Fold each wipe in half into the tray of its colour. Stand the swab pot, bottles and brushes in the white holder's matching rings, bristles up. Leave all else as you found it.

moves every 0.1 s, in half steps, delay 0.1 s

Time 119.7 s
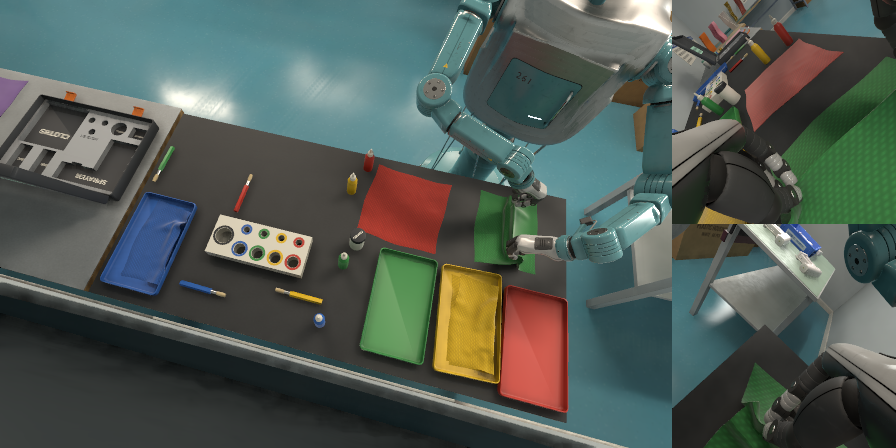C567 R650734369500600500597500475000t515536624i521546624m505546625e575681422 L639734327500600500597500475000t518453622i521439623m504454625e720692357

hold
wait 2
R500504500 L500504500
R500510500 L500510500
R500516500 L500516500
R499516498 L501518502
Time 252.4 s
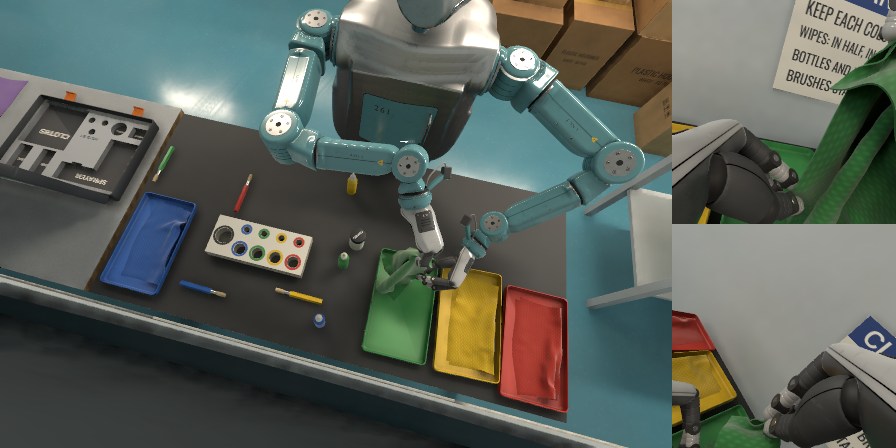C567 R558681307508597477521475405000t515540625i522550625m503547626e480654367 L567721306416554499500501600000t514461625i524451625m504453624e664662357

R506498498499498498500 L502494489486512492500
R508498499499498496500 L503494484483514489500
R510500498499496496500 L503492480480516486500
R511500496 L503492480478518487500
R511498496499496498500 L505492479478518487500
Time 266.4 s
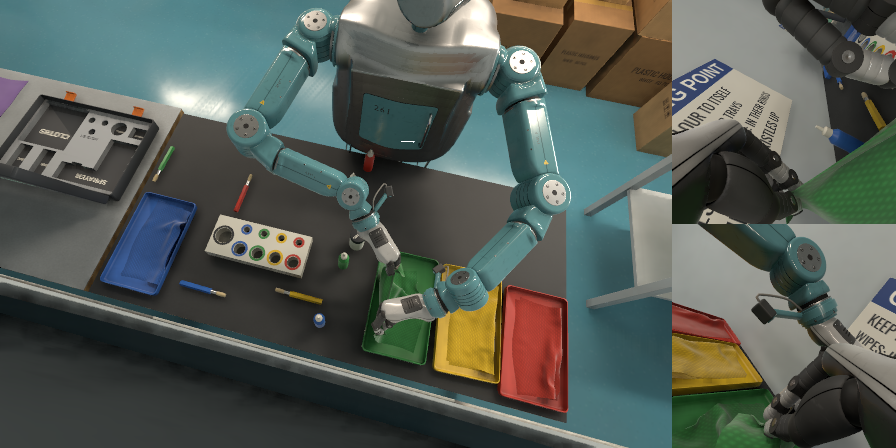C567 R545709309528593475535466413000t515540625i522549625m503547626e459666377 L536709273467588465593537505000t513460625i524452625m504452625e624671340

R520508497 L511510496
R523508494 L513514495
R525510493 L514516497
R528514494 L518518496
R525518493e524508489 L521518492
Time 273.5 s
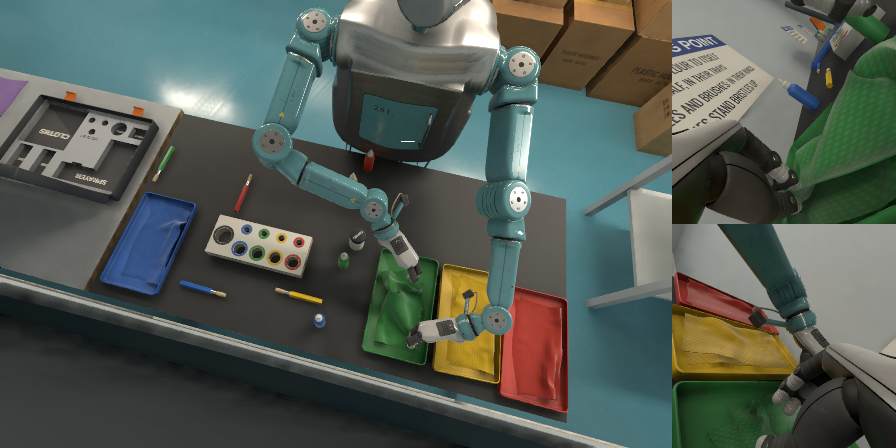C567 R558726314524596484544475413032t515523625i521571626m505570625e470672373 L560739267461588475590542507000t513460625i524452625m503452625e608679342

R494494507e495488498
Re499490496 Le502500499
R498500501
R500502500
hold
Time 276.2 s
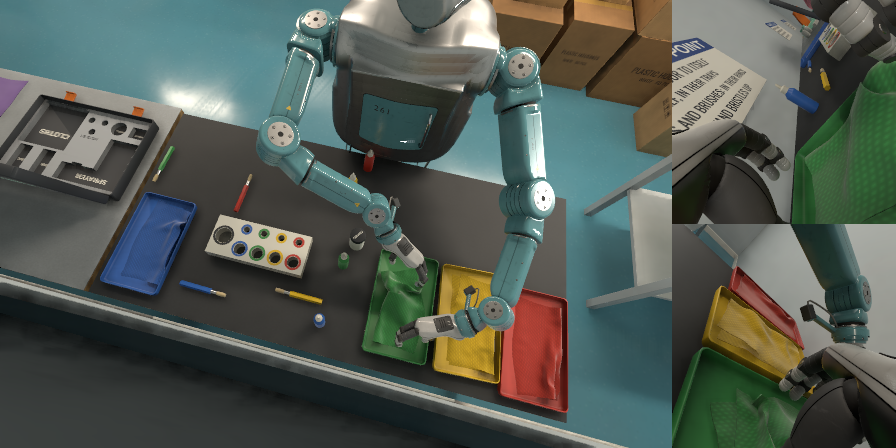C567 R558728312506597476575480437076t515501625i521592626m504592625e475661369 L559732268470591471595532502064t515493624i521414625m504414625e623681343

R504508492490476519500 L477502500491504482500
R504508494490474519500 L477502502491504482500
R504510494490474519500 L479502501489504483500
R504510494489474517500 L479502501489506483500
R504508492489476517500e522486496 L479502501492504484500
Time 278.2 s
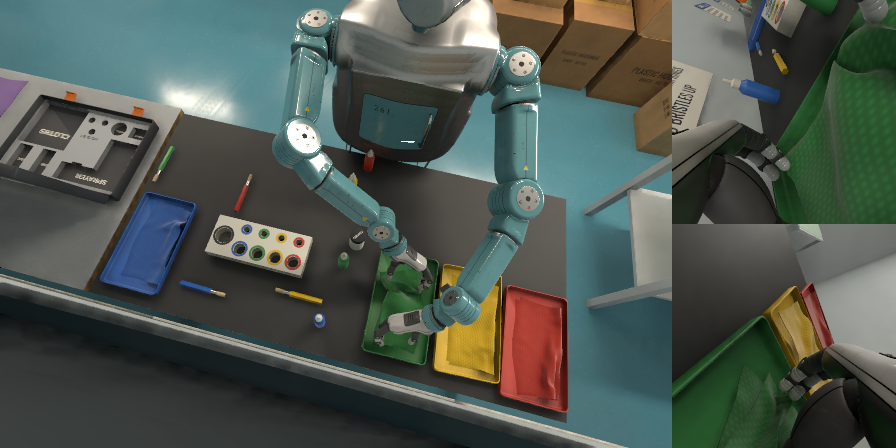C567 R559739308492591459596497474076t515501625i521592626m504592625e486660367 L550739268493591458600504493064t515493624i521414625m504414625e614678341

R500518500t501508500i500496500m500497499e497524503 L499514498
R499512498t501515500i499491500m500494499e499516503 L499512498
R498508501t501518500i499489500m500493500
R499504503t500511499m500494500 L501504502
R501504504i500494499m500493500
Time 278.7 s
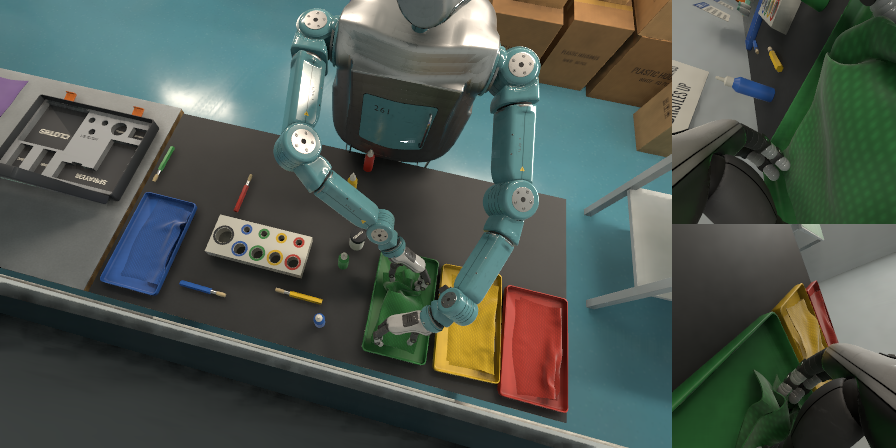C567 R559742308492591459596497474054t515515625i520583626m504586625e486664367 L549742268493591458600504493064t515493624i521414625m504414625e612680342

R503504508i501495499m500493500
R502502510m500494500 Lt501499500
R503502514m500496500
R506502517i500498500m500497500 Li500499500
R506504517t500499500 Lt502500500
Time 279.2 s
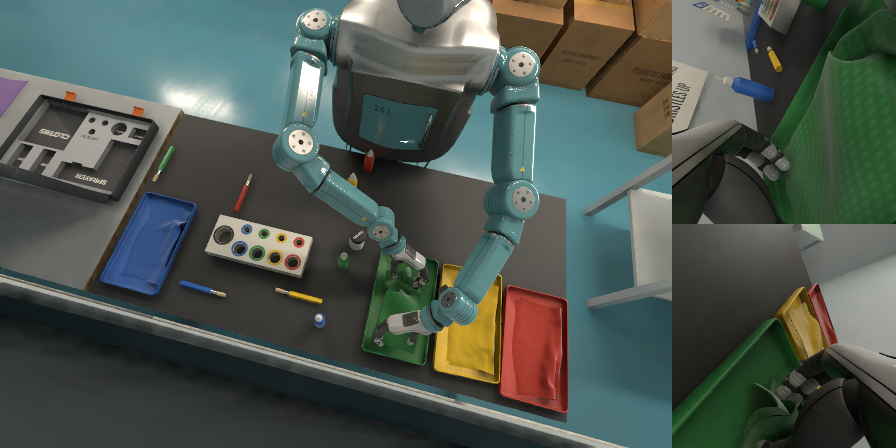C567 R560742311492591458596497474043t515519624i521577625m505577625e485666368 L550742268493591458600504493064t514493624i521414625m504414625e612680342

R506502517
R504502518m500499500
R504502516
R503502514
R505502513
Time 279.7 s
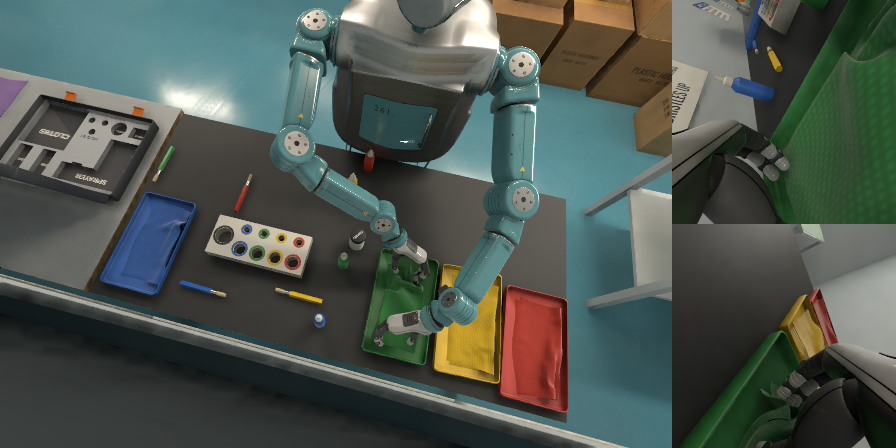C567 R561742315492591458596497474042t514518624i521576625m505575625e483668368 L550742268493591458600504493064t515493624i521413625m504414625e612680342

R503502509 Li501500500
R503502508
Lt502499501
hold
hold
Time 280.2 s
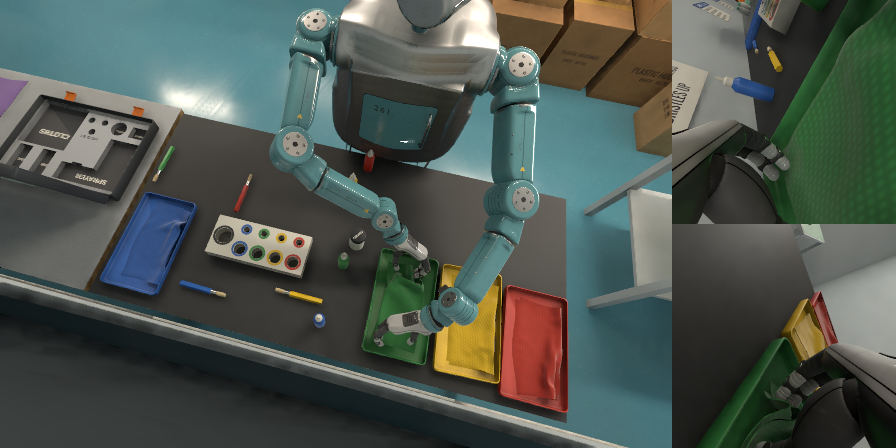C567 R562742317492591458596497474042t514518624i521576625m505575625e482669369 L550742268493591458600504493064t515493624i521413625m504414625e612680342

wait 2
Lt501497500i500504500m500501500
Lt501492500i499507500m500503500
Lt501487499i499510500m500505500
Lt501490499m500505500
Li500506500m500506500
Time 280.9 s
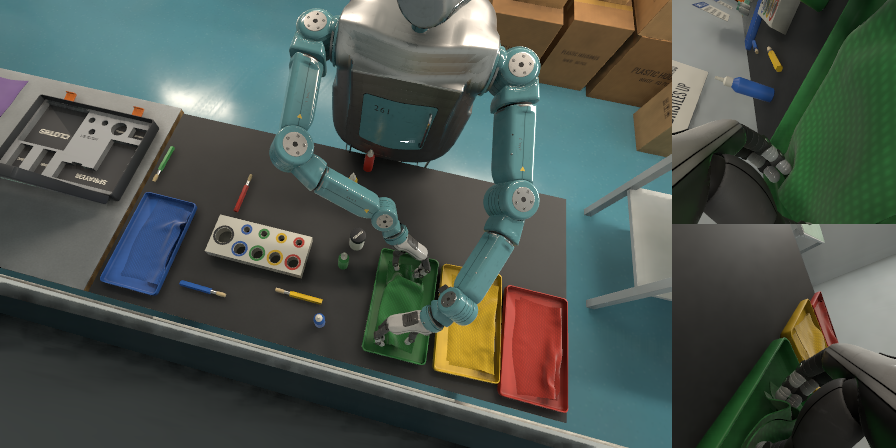C567 R562742317492591458596497474042t514518624i521576625m505575625e482669369 L550742268493591458600504493048t515483624i520422625m504418625e612680342

Li500504500m500506500
Lt500499500
Li501503500m500503500
Rt501499501i501501501 Lm500502500
Rt501494501i501506501m499506501
Rt501486501i501514501m499515501 Lm500501500
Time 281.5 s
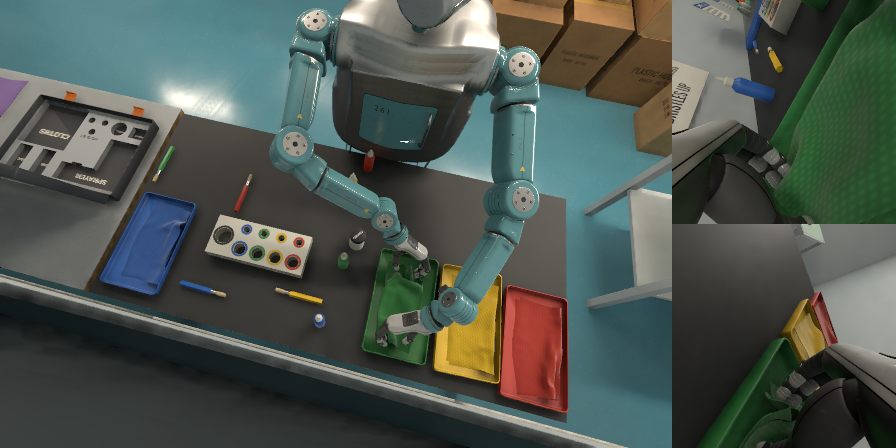C567 R562742317492591458596497474043t514517624i521576625m505575625e482669369 L549742268493591458600504493041t515481624i521426625m504425625e612680342

Rt501483500i500518500m500518500 Lm500501500
Rt501485499i500516499
Rt501489499i500510499
Rt502493499i500503500
Rt502495499i500499500
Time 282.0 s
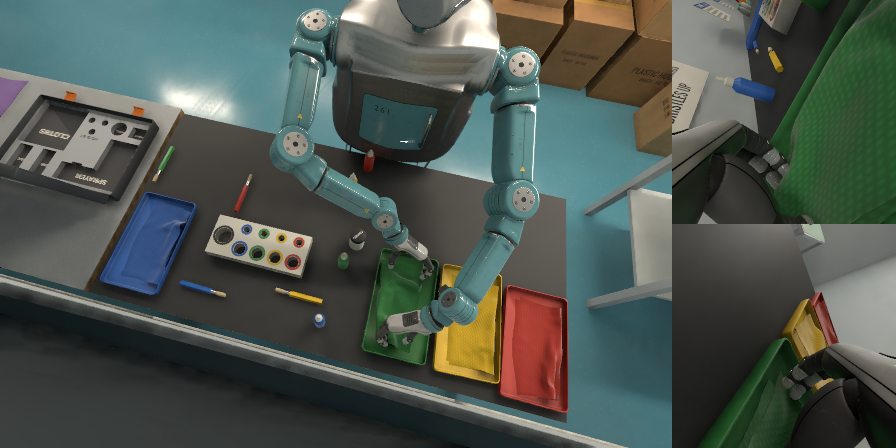C567 R562742317492591459596497474082t514498624i521596625m504594625e482669369 L549742268493591458600505493040t515481624i521426625m504426625e612680342

hold
Rt502499500
hold
Rt502501500
Rt502502500 Lt500501500
Rt502502501
Rt501503501
hold
Rt501503501
Rt501503501
hold
Rt501503500
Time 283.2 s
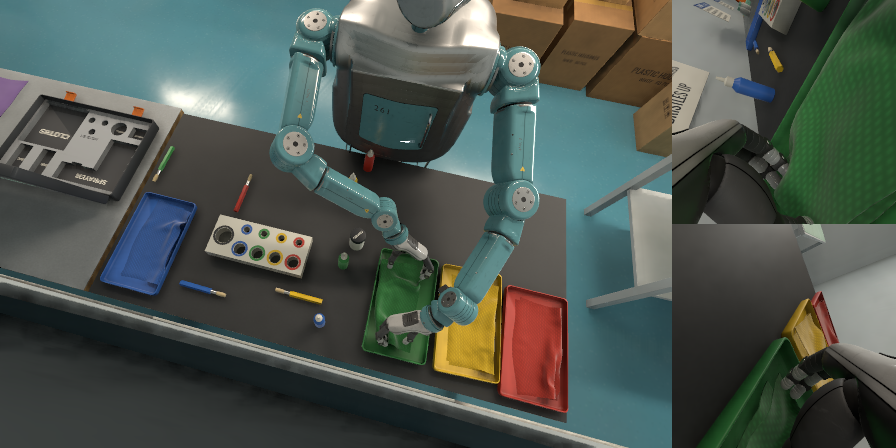C567 R561742317491591459596497474081t515498625i521595625m504594625e482668369 L549742268493591458600504493041t515482624i521426625m504426625e612680342

hold
Rt502503500
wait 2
R500490500 L502496499
R500478500t502501500 L503484501
R499462498t501500500 L503470503
R496450501502502499500t499498500 L507458506503500501500t500505500i500493500m500494500
R488440507505510496500 L519452512505496502500t500510500i500488500m500488500
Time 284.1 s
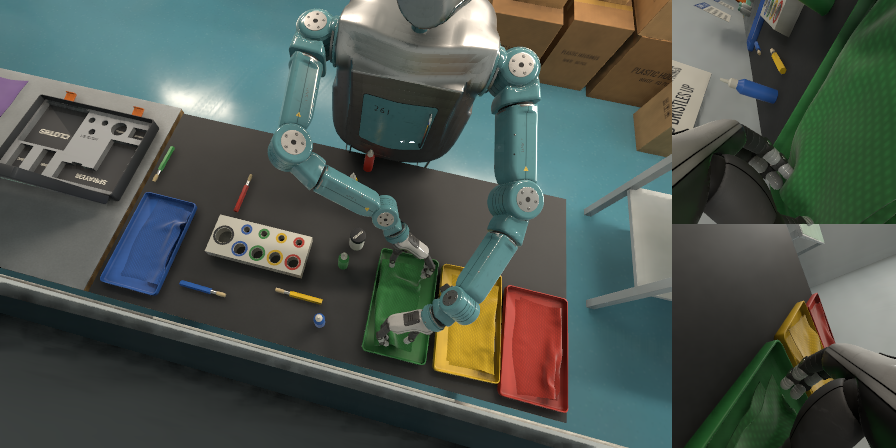C567 R561738317492591459596497474078t517501625i521595625m504594625e481666368 L550738268493591458600504493040t515482624i521427625m504426625e615678341

R480440514508518493500t499503500i500496500m500497500e469464503 L534454517508494504500t500510500i500488500m500489500e563472498
R470450517512526491500i500494500m500495500e464472507 L546460521513492506500m500493500
R467458521514528491500t499504500i500494500m500495500e461484510 L552464521515490507500
R465466521516530490500t499504500m500496500 L555470522515490507500
R463466522516530490500t500505500i500496500m500499500 L555470522515490507500
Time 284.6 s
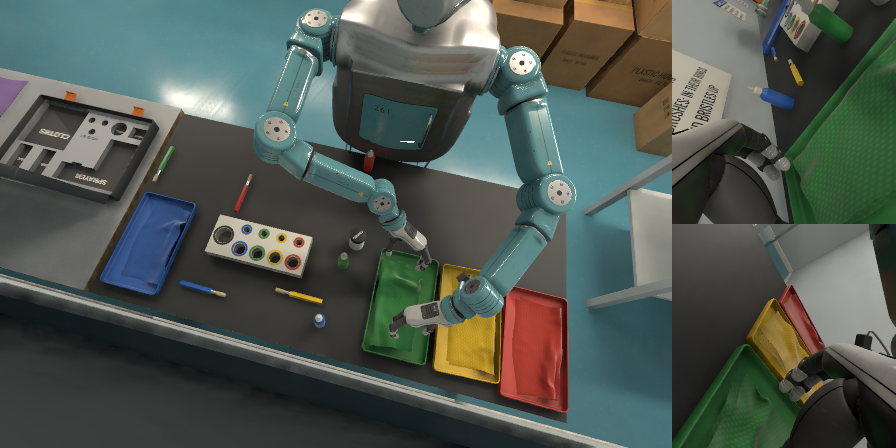C567 R556724321491594468590494457071t515503625i521589625m504590625e473658370 L559727273492594465600508499063t515492624i521414625m504414625e631673341

R463466522516530490500t500501500i500499500m500499500 L558470524515490507500
R461466523516530492500t500503500i500497500m500498500 L557470522515490507500
R453472528516530492500t500500499i500501500m500499500 L557472522515490507500
R443476531516530490500t500500499 L555472522515490507500
R436480534516530490500t500499500e444488533 L555472522515488507500
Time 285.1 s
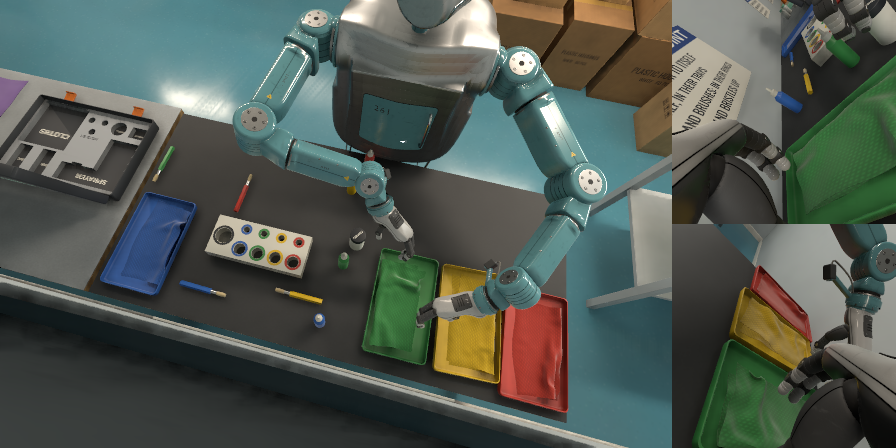C567 R543715329493599485573495431064t515507624i521586625m504587625e459656376 L575719280488597478598515512064t515493624i521414625m504414625e649669348

R435482537516530490500e444486538 L555472522515490507500
R440486533514526493500 L549474518513492506500
R448488527512522493500 L540480517512492504500
R463492520509516495500 L530486512510494503500
R473494514506510498500 L522490507505496502500
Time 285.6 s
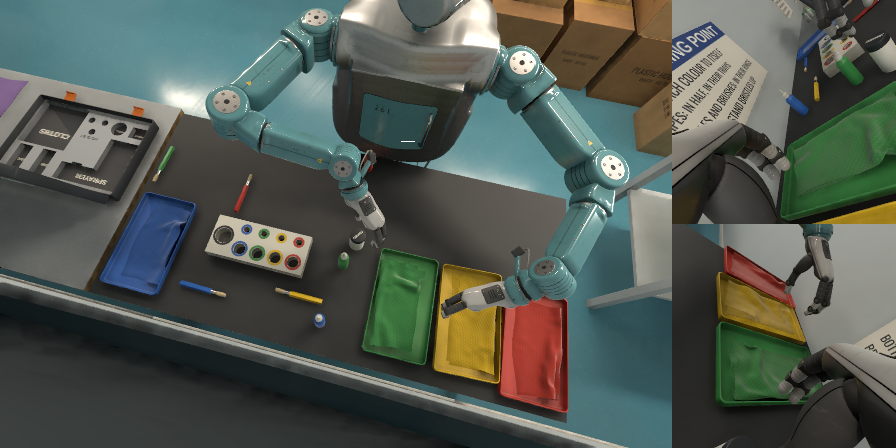C567 R529711337499600497555498417066t515506624i521587625m504587625e448654383 L587713285484598488596518521064t515493624i521414625m504414625e657666352

R486498507504506499500 L512494504
hold
R500500500
hold
hold
R499514498
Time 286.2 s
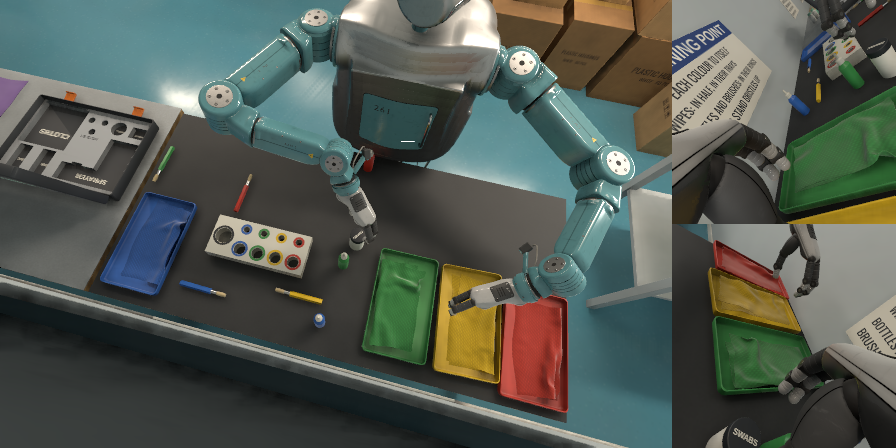C567 R526710339500600500551500414066t515506624i521587625m504587625e445653386 L590711287483598490595519523064t515493624i521414625m504414625e660665354

R499532498
R499550498
R499560498
R499560498e506530498
R499554498 Le502494499
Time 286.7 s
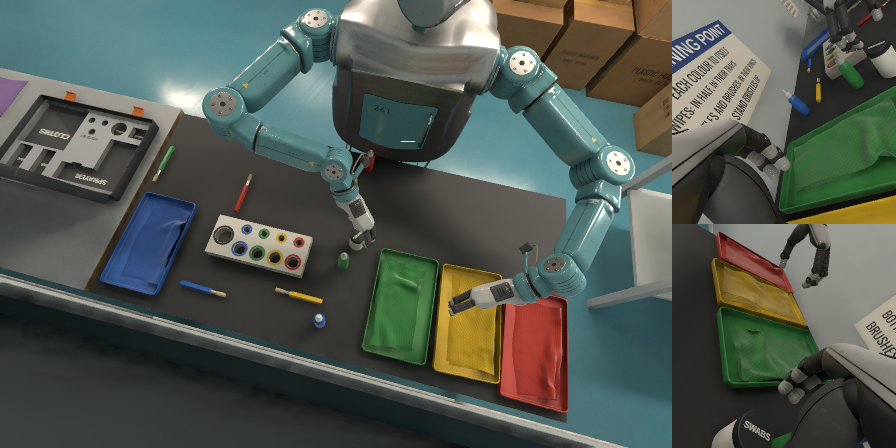C567 R525721338500600500551500414066t515506624i521587625m504587625e446661386 L590711286484598490595519523064t515493624i521414625m504414625e660666354

R500544500
R500536500t500503500i500496500m500497500
R500528500t500505500i500494500m500495500
R500520500t500505500
R500510500t500505500i500495500m500495500
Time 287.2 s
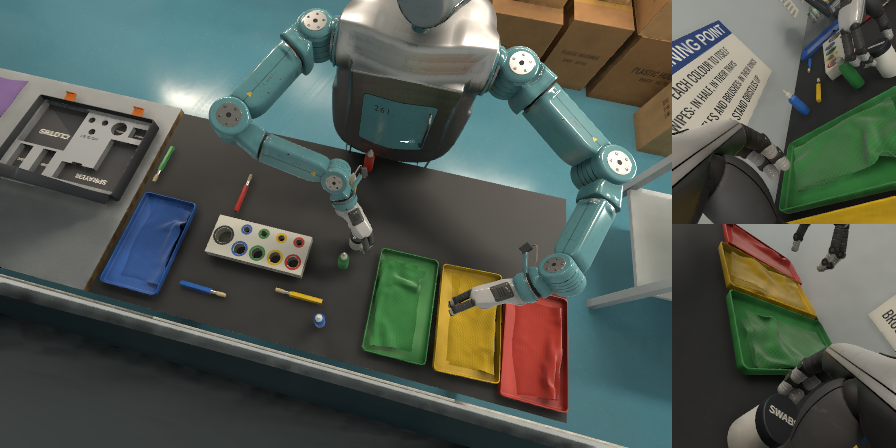C567 R525730338500600500551500414061t515508624i521584625m504585625e447665386 L590711286484598489595519523064t515493624i521414625m504414625e660665354

R500504500t500504500i500495500m500495500
Rt500504500i500495500m500495500
Rt500504500i500495500m500495500
Rt500504500i500496500m500495500
Rt500504500i500496500m500495500
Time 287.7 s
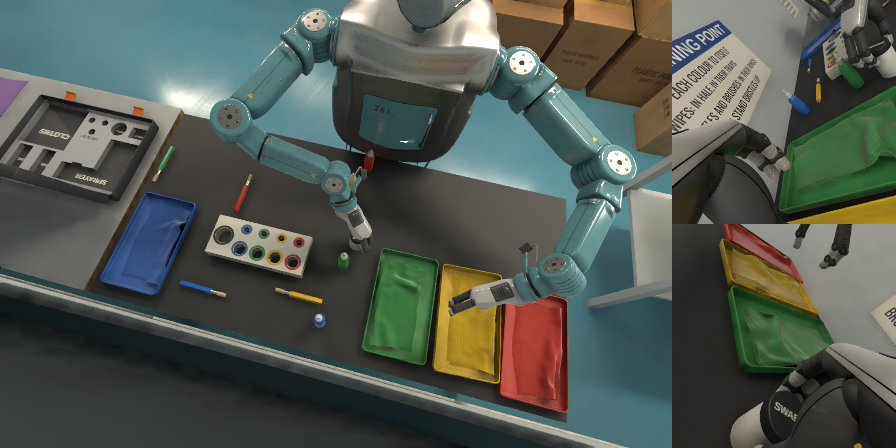C567 R525732338500600500551500414047t515515624i521576625m505577625e447666386 L590711286483598490595519523064t515493624i521414625m504414625e660665354

Rt500504500i500496500m500495500
Rt500504500i500496500m500495500
Rt499500500i501500500m499500500
Rt500506499i500497499m500499499
Rt501513498i500493499m500498499
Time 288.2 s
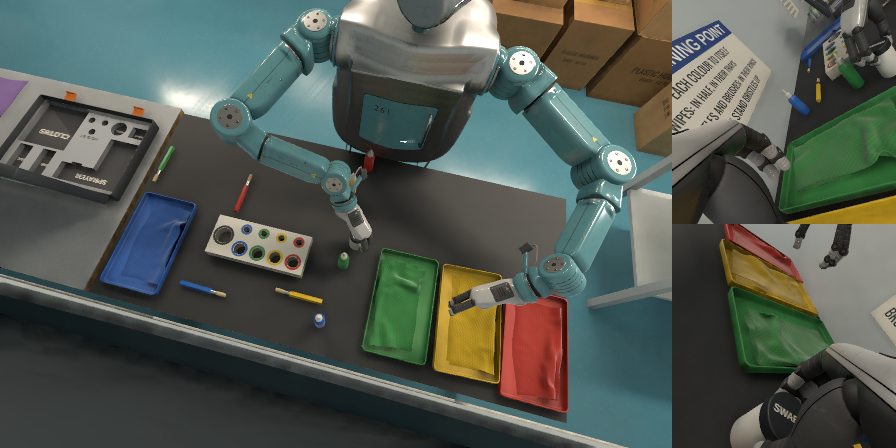C567 R526732338500600500551500414040t515517625i521573625m504572625e447666386 L590711286483598490595519523064t515493624i521414625m504414625e660665354

Rt501517497i499490498m500495499
Rt501515497m500495499
Rt501516497i499489498m500493499
hold
R500492500i500489498
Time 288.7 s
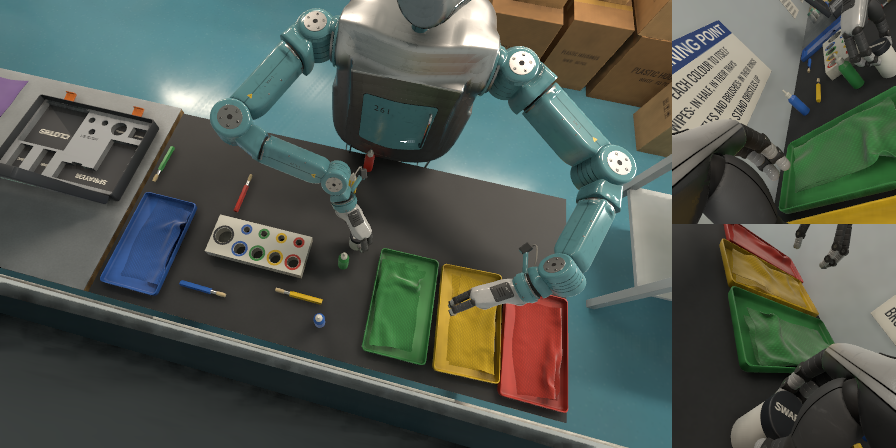C567 R525732338500600500551500414037t515520624i521572625m504572625e447666386 L590711286483598490595519523064t515493624i521414625m504414625e660665354

R501482502
R499466503
R497450503
R481444505500502500500
R454448508500506500500
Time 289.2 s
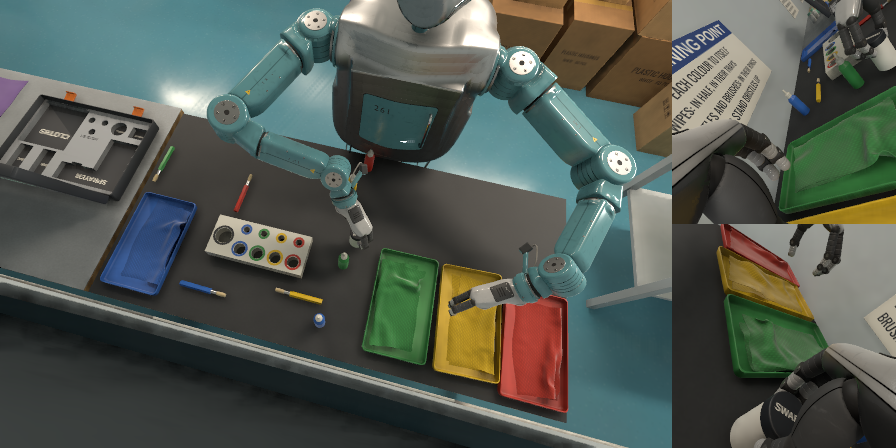C567 R525725339500600500551500414037t515520624i521572625m504571626e446663386 L590711286483598490595519523064t515493624i521414625m504414625e660665354

R429460511500510500500e453464547
R417476511500510500500
R412488511501510502500
R410492511503512501500
R410492510502512499500
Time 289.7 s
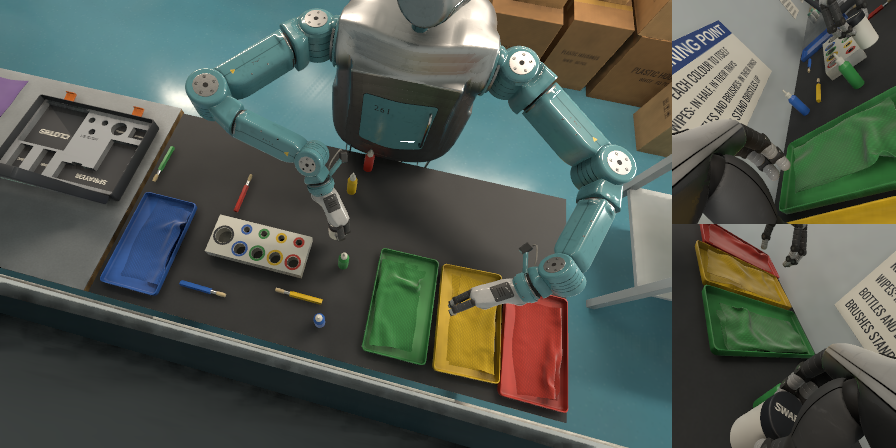C567 R505716341500600500543500410037t515520624i521572625m504571626e431655403 L590711286483598490595519523064t515493624i521414625m504414625e660665354

R408496506500512500500
R409498501500512500500
R408500499500512500500e477488559
R408500499501512502500
R408502499501512502500
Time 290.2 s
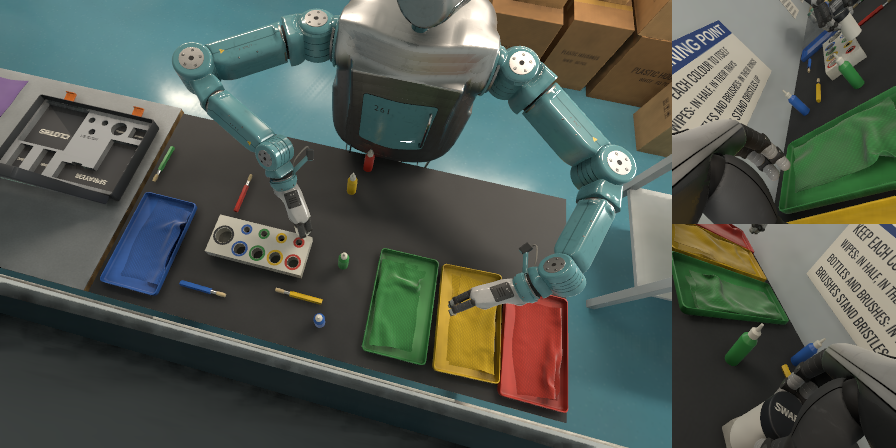C567 R481715342500600500533500406037t515520624i521572625m504571626e424653420 L590711286483598490595519523064t515493624i521414625m504414625e660665354

R408502499500512500500
R408502498500512500500
R409502497500512500500
R410502499501512502500
R408502499501512502500
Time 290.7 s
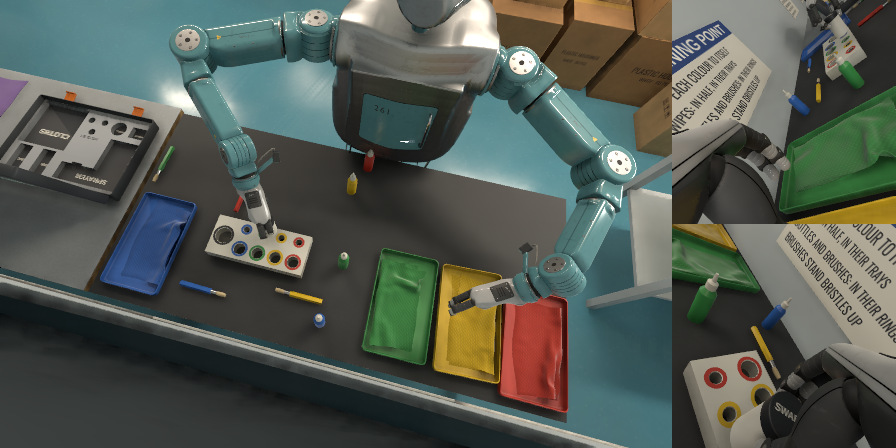C567 R459716342500600500524500403037t515520624i521572625m504571626e422653429 L590711286483598490595519523064t515493624i521414625m504414625e660665354

R408502499500512500500
R415502499500510500500
R423502498500510500500
R435504498499508503500
R447510500499506503500
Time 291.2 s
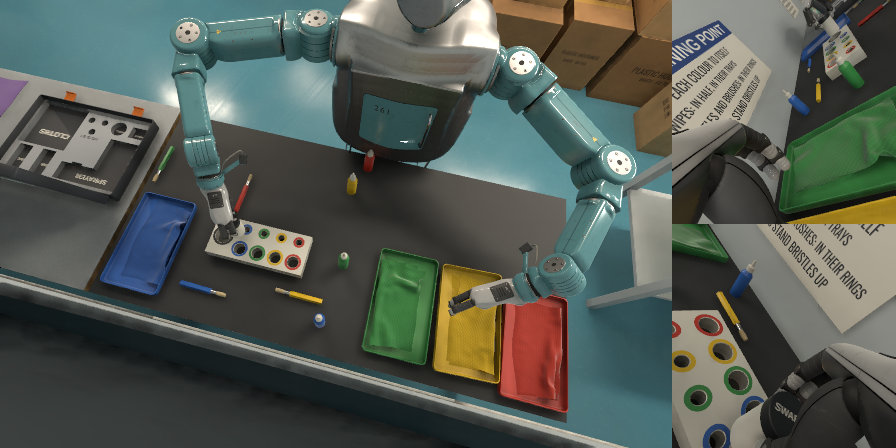C567 R435716341500600500513500401037t515520624i521572625m504571626e421654435 L590711286483598490595519523064t515493624i521414625m504414625e660665354

R461516499500506500500e500496500
R474516499
R485510499
hold
R498502501
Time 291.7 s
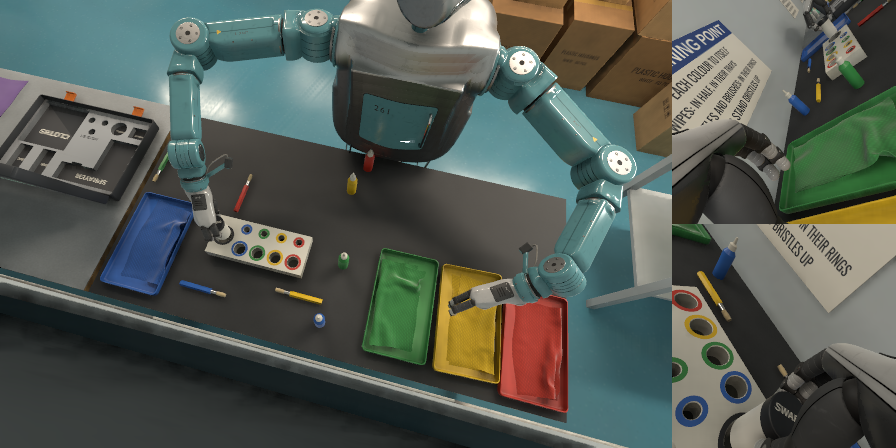C567 R427720341500600500510500400037t515520624i521572625m504571626e421653435 L590711286483598490595519523064t515493624i521414625m504414625e660665354

hold
hold
R502504499
R502510499499500503500
R500516500
R500520500499500503500
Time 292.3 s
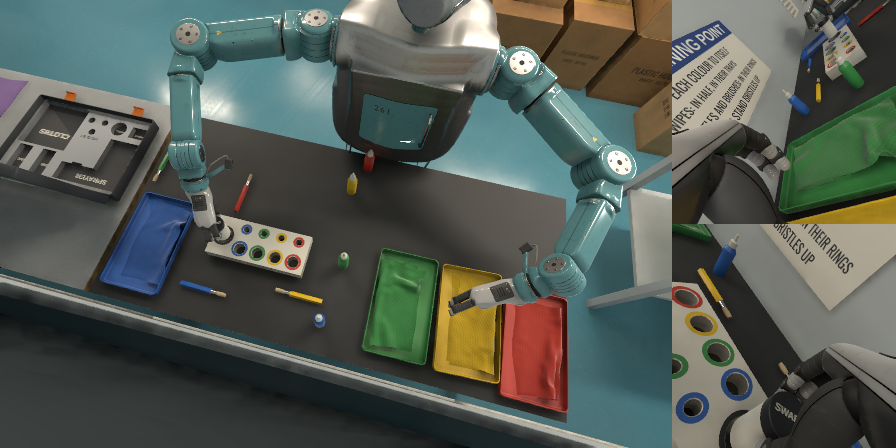C567 R427721341499600500510500400037t515520624i521572625m504571626e421654434 L590711286483598490595519523064t515493624i521414625m504414625e660665354

R500524500498500501500i499489498m501493498
R500524500
R500522500
R500522500
R500520500
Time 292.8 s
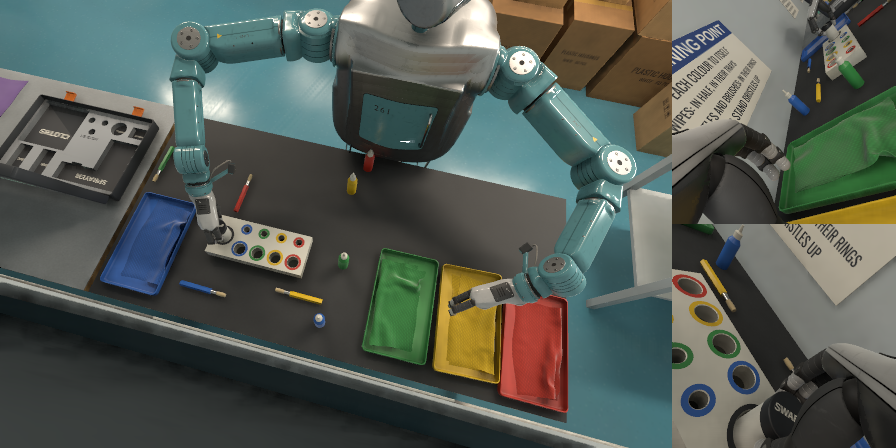C567 R427727341499600499510499401037t515520624i521572626m504571626e421655434 L590711286484598490595519523064t515493624i521414625m504414625e660665354

R500516500
R500512500
R500510500
hold
hold
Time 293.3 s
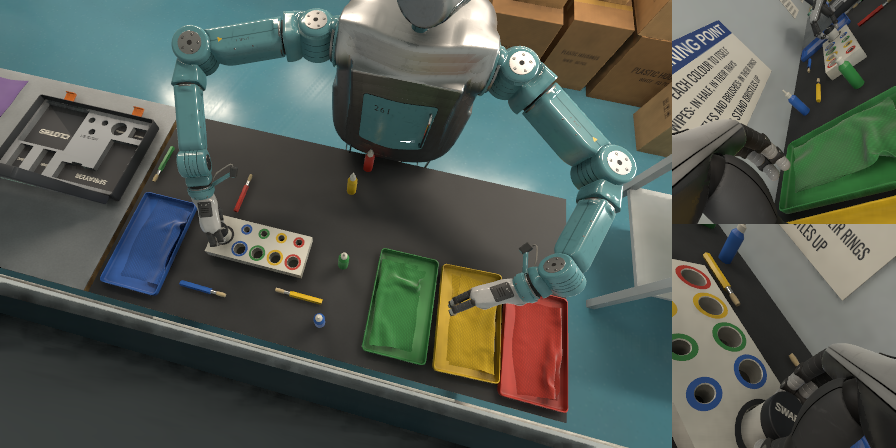C567 R427730341499600499510499400037t515520624i521572626m504571626e421656432 L590711286483598490595519523064t515493624i521414625m504414625e660665354

Rt501512498i499492498m500495498
Rt500504499i500497499m500498499
Rt500499500i500501500m500501500
Rt500499500m500502500
Rt500499500i500502500m500502500
Rt500498500i500502500m500502500
Rt500495500i500506500m500506500
Rt500492500i500510500m500510500
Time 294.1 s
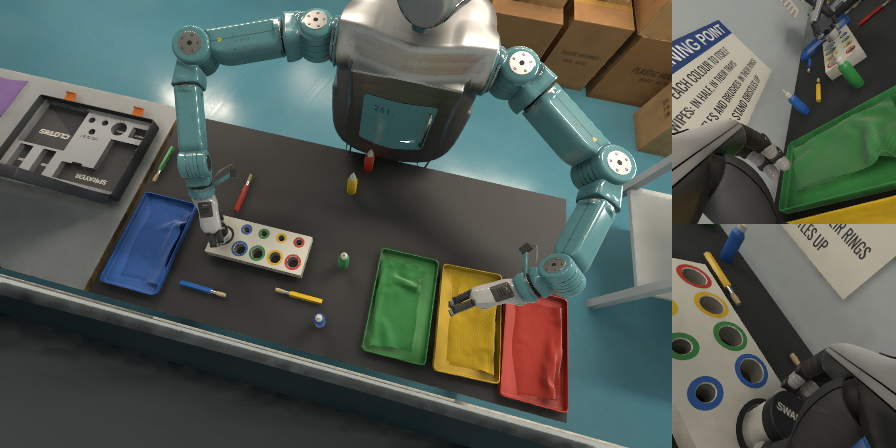C567 R427731341499600499510499400042t515517624i521574625m504574625e421657432 L590711286483598490595519523064t515493624i521414625m504414625e660665354

Rt500494500i500508500
Rt500497500i500504500
Rm500501500
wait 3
R500498500
R500486500
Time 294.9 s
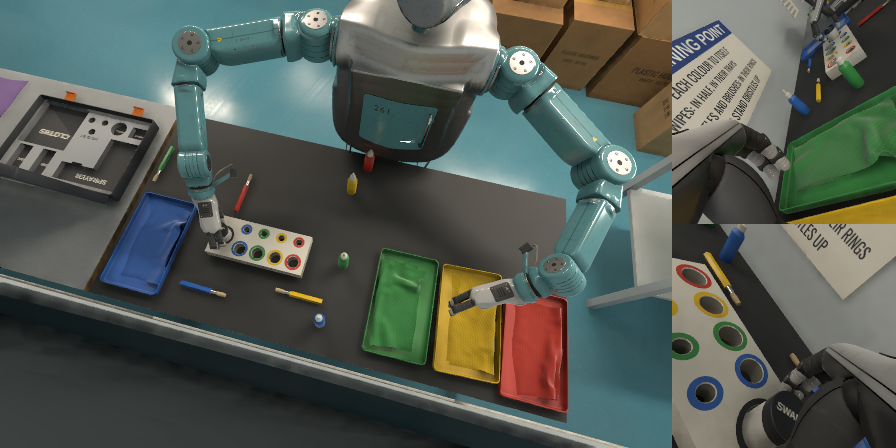C567 R427731341499600499510499400058t515510624i521583626m504583625e421657432 L590711286483598490595519523064t515493624i521414625m504414625e660665354

R500470500
R503454497
R509442490500502500500
R531446469500504500500
R554458450502504499500
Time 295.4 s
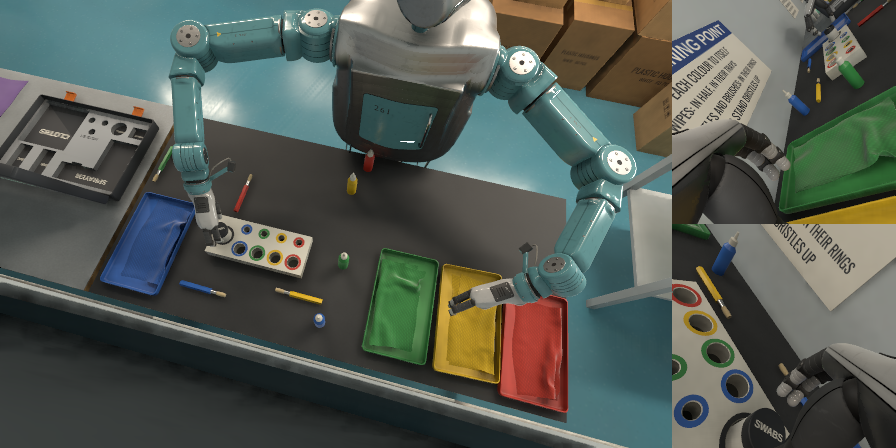C567 R428720340499600499509499400058t515510624i521583626m504583625e421654434 L590711287483598490595519523064t515493624i521414625m504414625e660665354

R568474437502506499500e510488435
R573486431500506500500t500503500i500497500m500497500e516488426
R575492430500506500500i500499500m500499500
R575494430500506500500t501508500i500495500m500497500
R575494430500508500500t500501500i500499500m500499500
